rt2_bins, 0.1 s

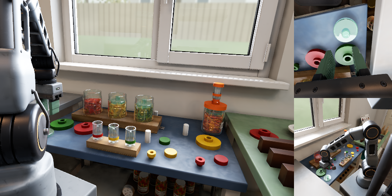R 316 232 97, 0 0 -100, -18 98 0, 38. Base. Camera -116 -356 338, 88 38 -27, 41 -91 5

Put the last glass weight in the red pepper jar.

0 123 128 122 128 128 128 151 128 128 128
